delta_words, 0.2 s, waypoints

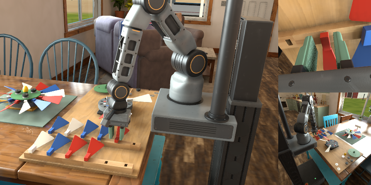R -66 527 928, -1 100 -3, -98 0 18, 30. Base. Camera 1353, 1 35 94, 100 -4 0

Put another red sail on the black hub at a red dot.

R down 16 close 30 B500500500
